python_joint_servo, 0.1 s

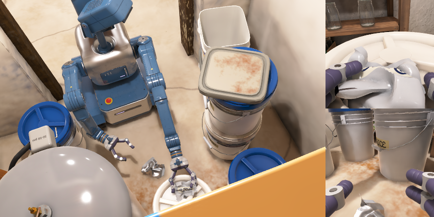R joints 121 0 118 139 -78 -89, 587 -78 247, 75 63 -20, 65 -76 0, 66, tips 0 -42 146, 12 40 146, -12 40 146. L joints 109 -5 40 -3 10 87, 925 151 399, 97 -9 -22, -12 -99 -12, 85, tips 0 65 146, 12 -30 147, -12 -46 146. Torso joints 15. Camera 1345 49 2024, -47 8 -88, 33 94 -9
right.servo_j([2.109, 0.005, 2.065, 2.433, -1.354, -1.558])
right.gripper.move(0.066)
right.move_thumb(0.000, -0.042, 0.146)
right.move_index(0.012, 0.040, 0.146)
right.move_middle(-0.012, 0.040, 0.146)
left.servo_j([1.899, -0.092, 0.703, -0.049, 0.174, 1.521])
left.gripper.move(0.085)
left.move_thumb(0.000, 0.065, 0.146)
left.move_index(0.012, -0.030, 0.147)
left.move_middle(-0.012, -0.046, 0.146)
torso.move(0.015)

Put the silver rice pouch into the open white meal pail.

right.gripper.move(0.065)
right.move_index(0.012, 0.041, 0.147)
right.move_middle(-0.012, 0.041, 0.147)
left.servo_j([1.898, -0.092, 0.702, -0.049, 0.174, 1.522])
left.gripper.move(0.083)
left.move_index(0.012, -0.025, 0.147)
